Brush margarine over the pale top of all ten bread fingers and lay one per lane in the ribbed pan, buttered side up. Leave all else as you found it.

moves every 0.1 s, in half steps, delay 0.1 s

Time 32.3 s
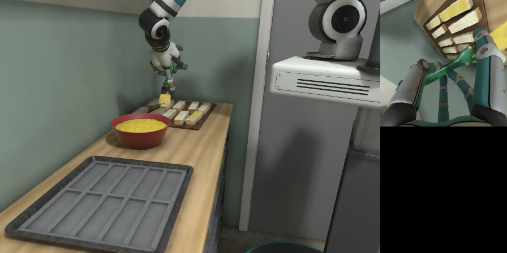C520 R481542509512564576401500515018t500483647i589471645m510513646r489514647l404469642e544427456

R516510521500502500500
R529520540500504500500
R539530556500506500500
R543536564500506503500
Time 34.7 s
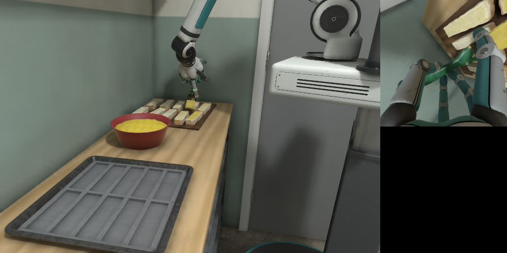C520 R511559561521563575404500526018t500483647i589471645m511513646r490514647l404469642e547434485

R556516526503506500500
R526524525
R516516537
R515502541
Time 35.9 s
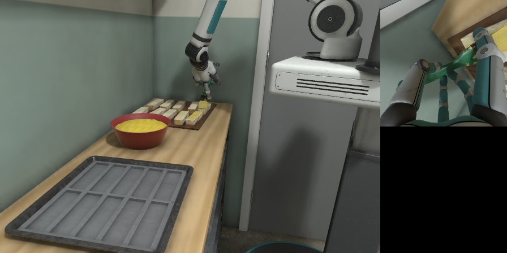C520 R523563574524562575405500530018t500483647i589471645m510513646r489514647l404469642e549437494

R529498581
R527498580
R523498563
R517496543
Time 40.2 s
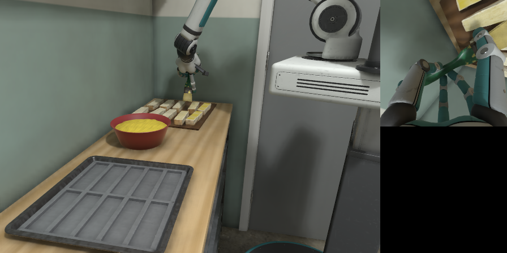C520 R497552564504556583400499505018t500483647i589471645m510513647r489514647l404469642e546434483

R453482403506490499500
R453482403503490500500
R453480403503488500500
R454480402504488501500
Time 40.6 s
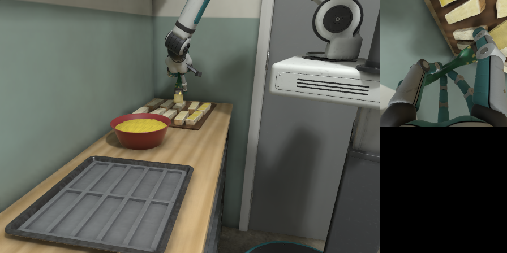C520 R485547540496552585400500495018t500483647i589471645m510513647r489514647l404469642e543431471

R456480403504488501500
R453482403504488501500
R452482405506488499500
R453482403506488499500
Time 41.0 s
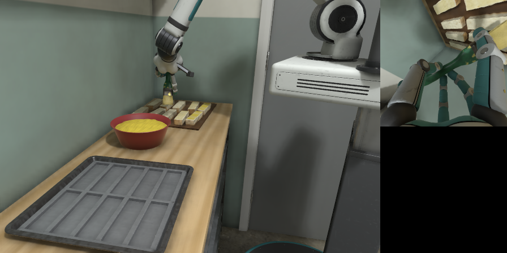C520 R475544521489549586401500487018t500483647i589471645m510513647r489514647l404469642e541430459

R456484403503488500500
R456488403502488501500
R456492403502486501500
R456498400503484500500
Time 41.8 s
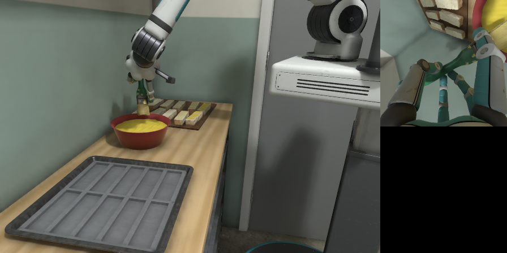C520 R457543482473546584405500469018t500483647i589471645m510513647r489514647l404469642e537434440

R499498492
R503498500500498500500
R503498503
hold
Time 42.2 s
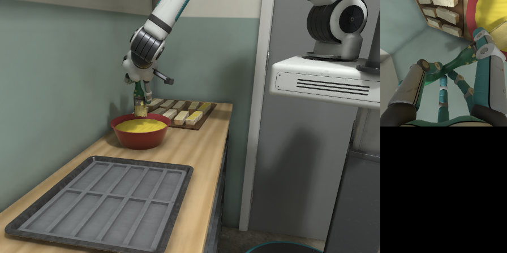C520 R456543480471546584405500468018t500483647i589471645m510513647r489514647l404469642e538434440

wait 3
R503498503
hold
hold
R504498501
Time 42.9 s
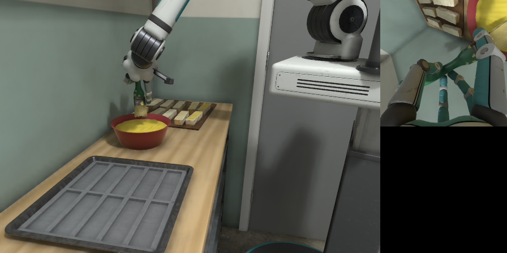C520 R456543481471546584405500468018t500483647i589471645m510513647r489514647l404469642e537434440

hold
R504512501
R503536503498500499500
R502550504
R502542504
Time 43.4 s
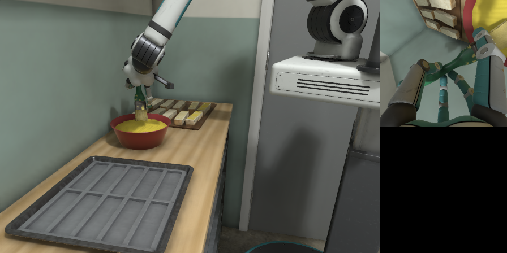C520 R456551481472547584405501468018t500483647i589471645m510513647r489514647l404469642e534438439

R503526503
R503512503
R501504508
R497502519
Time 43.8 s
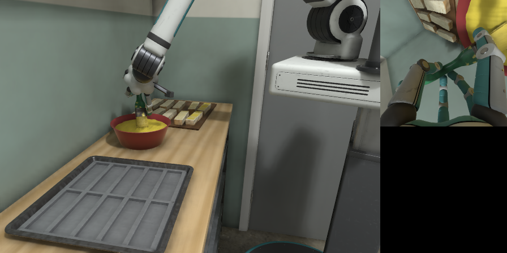C520 R456554482472547584405500468018t500483647i589471645m510513647r489514647l404469642e532441440

R494498526
R493494533
R493484530
R495468522
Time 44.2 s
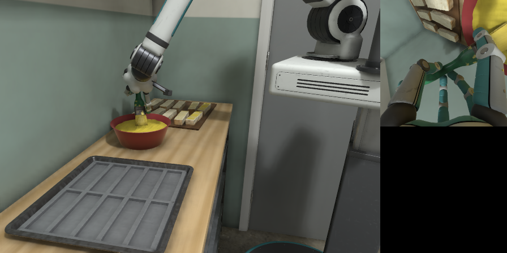C520 R454552489472547584405501468018t500483647i589471645m510513647r489514647l404469642e532441443

R504452517500502503500
R517440517500504503500
R539448525500508500500
R563470534500514500500
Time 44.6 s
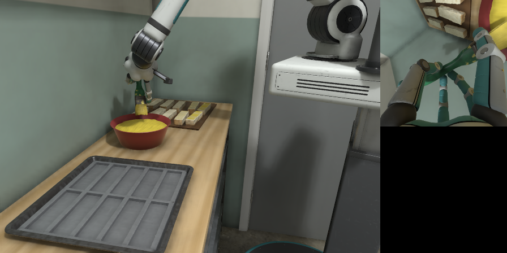C520 R457542492474547584404500471018t500483647i589471645m510513647r489514647l404469642e538433445

R576488543497520500500
R579496545493524499500
R568498544488528498500
R549498535486530498500
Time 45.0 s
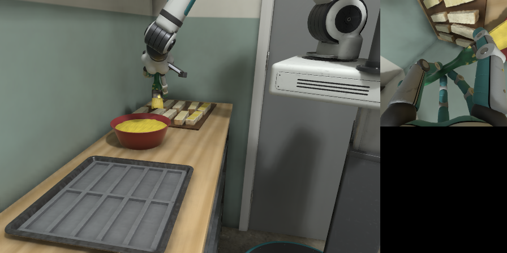C520 R475541503491553585400499490018t500483647i589471645m510513647r489514647l404469642e543428450

R535498530484530500500
R528498526483530499500
R522498524484526500500
R517498520487520500500
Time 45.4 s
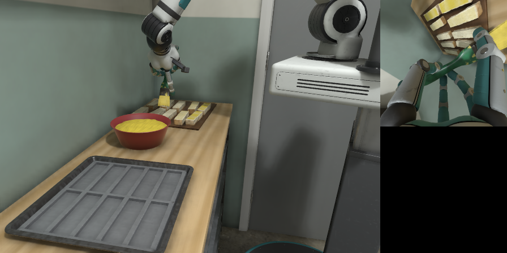C520 R480541508506561579400499509018t500483647i589471645m510513647r489514647l404469642e544427454

R514498512492514501500
hold
hold
hold
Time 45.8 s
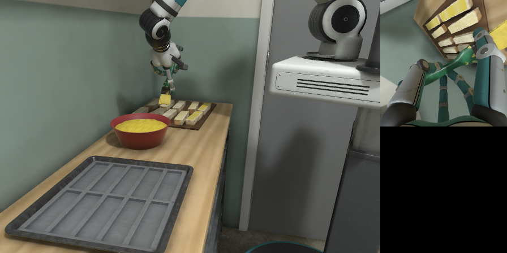C520 R481542509511564576401500515018t500483647i589471645m510513647r489514647l404469642e544427456

R515508523500502500500
R529520543500504500500
R539532559500506500500
R543536564500506500500
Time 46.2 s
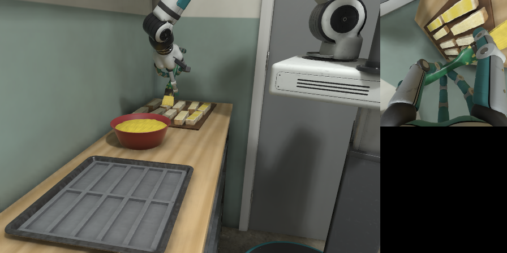C520 R487547519514564575402500518018t500483647i589471645m510513647r489514647l404469642e544428460

R544540566500506500500
R541544560500506500500
R529552543
R516554524500502500500
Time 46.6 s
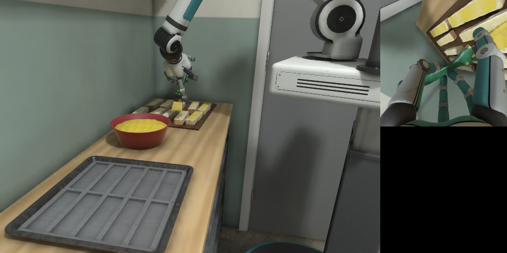C520 R494556529517564575402500522018t500483647i589471645m510513647r489514647l404469642e540433467

R510544516
R508532522
R512516542
R514502548
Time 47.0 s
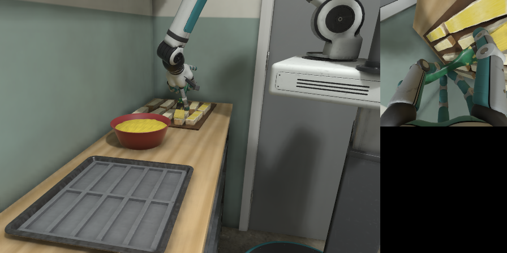C520 R495564535517564575403500522018t500483647i589471645m510513647r489514647l404469642e537438472

R503480500
R491468445
R493490455
R502522501
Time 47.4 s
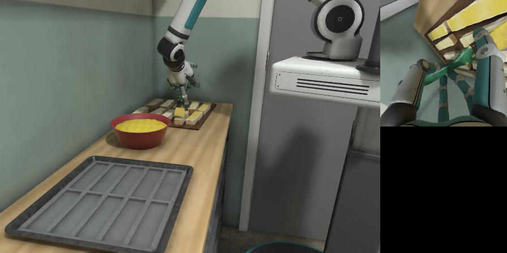C520 R495562531517564575402500522018t500483647i589471645m510513647r489514647l404469642e538435469

R510526537
R515508554
R519498565
R522498576
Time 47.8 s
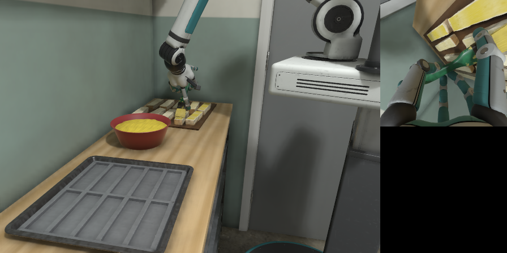C520 R497564541517564575403500522018t500483647i589471645m510513647r489514647l404469642e538438475

R522498583
R520498582
R517498567
R512496544
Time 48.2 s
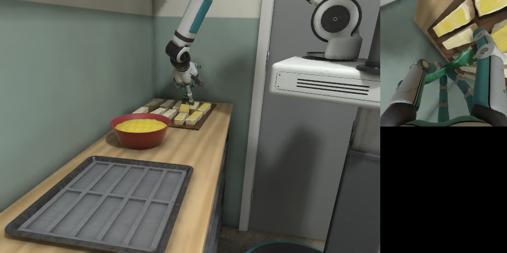C520 R500564558517565574403500522018t500483647i589471645m510513647r489514647l404469642e540439484

R505482509
R502470486
R511472499504496501500
R526482532506494499500
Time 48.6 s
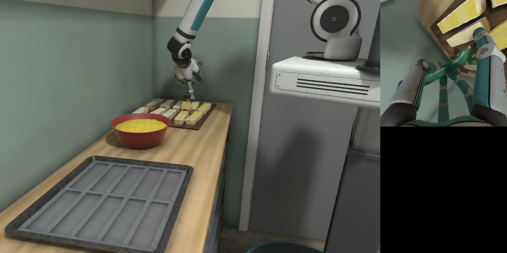C520 R502559560516563576402500520018t500483647i589471645m510513647r489514647l404469642e543436483

R534496549507494498500
R533504548507494498500
R522516536
R513522529
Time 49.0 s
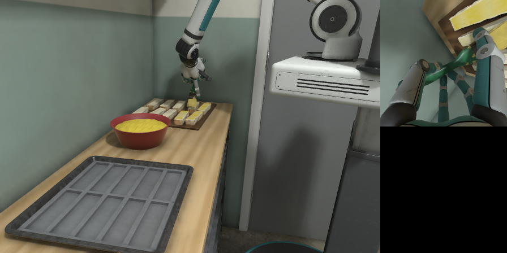C520 R507561569514560579401500517018t500483647i589471645m510513647r489514647l404469642e545437488

R509516539502500501500
R510500545
R504480495
R494468445
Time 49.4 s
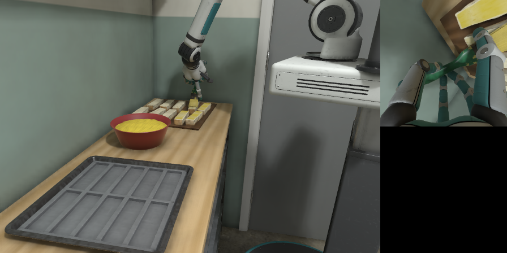C520 R508560572513560579401500517018t500483647i589471645m510513647r489514647l404469642e546439491

R493492455
R502522501
R508526538
R512510551
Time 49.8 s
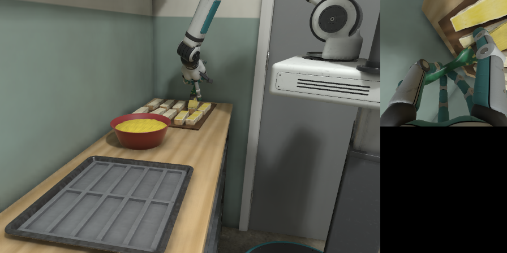C520 R508563572514560579401500517018t500483647i589471645m510513647r489514647l404469642e544440491

R516498565
R518496578
R519498584
R517500582
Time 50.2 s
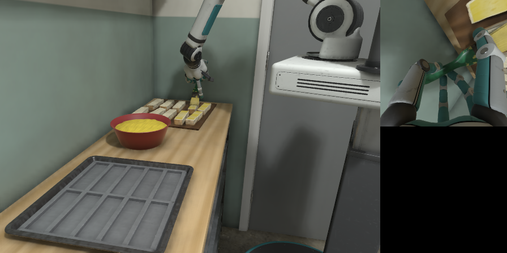C520 R511563590514560579402500517018t500483647i589471645m510513646r489514647l404469642e547443498

R513498566
R510496545
R502480510
R495470475
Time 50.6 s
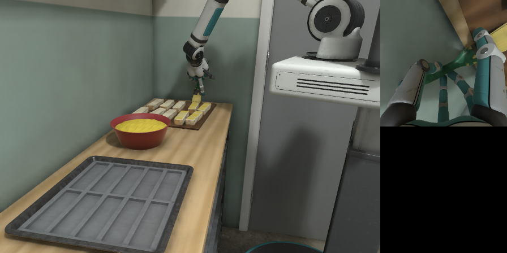C520 R512562598514560579401500517018t500483647i589471645m510513647r489514647l404469642e549445502

R478474440500502500500
R461486418
R452494408497504500500
R450500406497506500500
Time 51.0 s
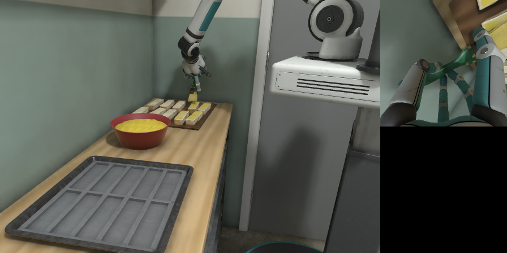C520 R505558582515561578402500519018t500483647i589471645m510513647r489514647l404469642e546440494

R452500408497506500500
R454500409497504500500m501479490r498476489
R454500409497504500500
R454502409497504500500
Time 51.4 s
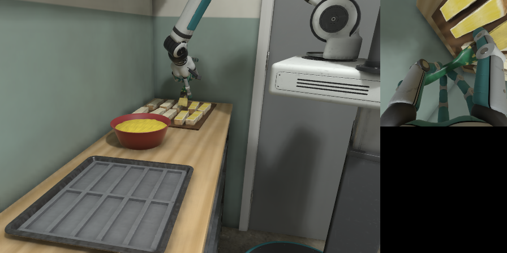C520 R493559559518562576403500523018t500483647i589471645m510513647r489514647l404469642e540440484

R452502411497504500500
R452500411496506502500
R454504409
R457510417497504500500
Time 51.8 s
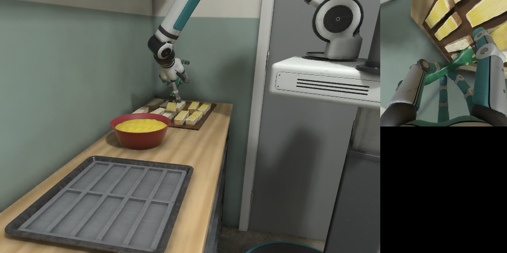C520 R483559541520564575403500525018t500483647i589471645m510513647r489514647l404469642e534442473

R478520458
R499524504
R513518537
R516504553
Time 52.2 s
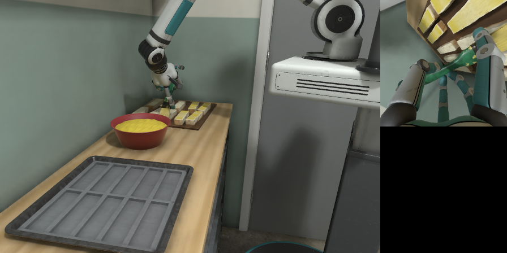C520 R481564539521564574404501527018t500483647i589471645m510513647r489514647l404469642e531445473

R522498568
R525498579
R527498583
R526498581
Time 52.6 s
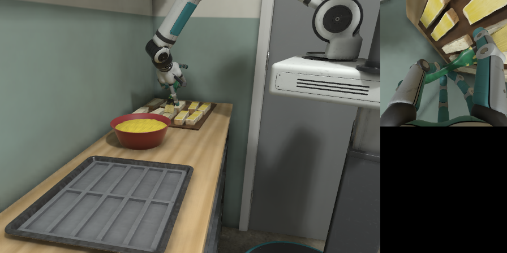C520 R485564555521565573404501527018t500483647i589471645m510513647r489514647l404469642e533446481

R522498568502500501500
R517496545
R507482511
R497470485
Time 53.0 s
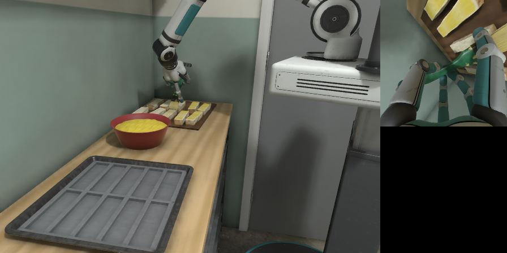C520 R488563565521565574404500527018t500483647i589471645m510513647r489514647l404469642e536446486

R495476481
hold
R503498500
hold
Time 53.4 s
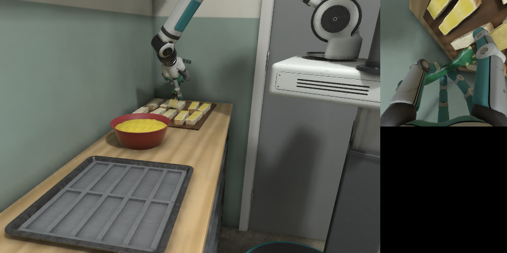C520 R488560562521564574404500527018t500483647i589471645m510513647r489514647l404469642e536445484

R501498496
R493494465
R484492432
R478494417t500530479m501478489r499476488
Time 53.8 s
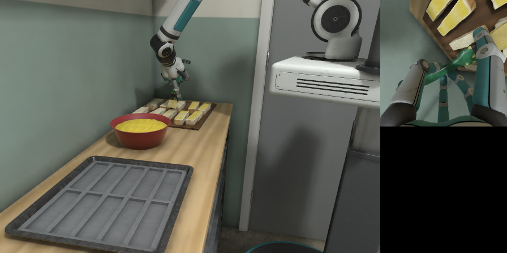C520 R485559552520564574404500527018t500483647i589471645m510513647r489514647l404469642e535443480

R477498415
R478504417
R482510425
R492518462
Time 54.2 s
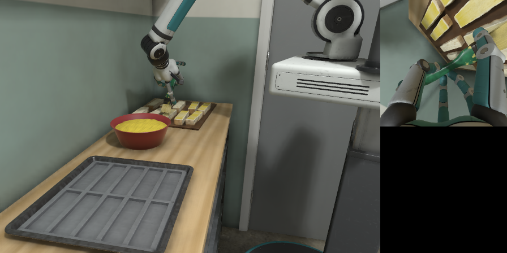C520 R481560537520564574404500527018t500483647i589471645m510513647r489514647l404469642e532443471

R503524505
R515518544
R519502555
R505478504
